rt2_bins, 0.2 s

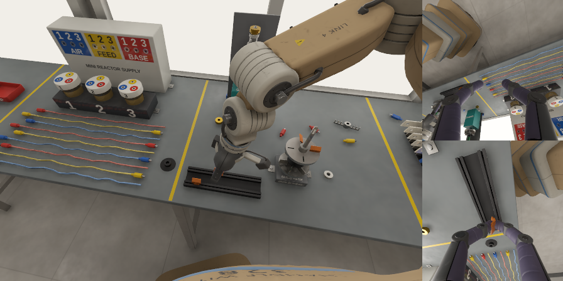R 343 -101 95, 13 14 -98, -76 65 0, 0, tips 0 -4 144, 0 9 146. L 337 310 269, 18 -19 -97, 71 70 0, 33, tips 0 25 146, 0 -25 147. Base. Head -14 52. Camera 93 -16 566, 60 -15 -79, -24 -97 0

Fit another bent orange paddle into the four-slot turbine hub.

0 124 100 156 129 127 71 255 128 128 128 128 128 128 128 128 128 128 128 128 186 128 128 128 128 128 128 128 128 128 128 128
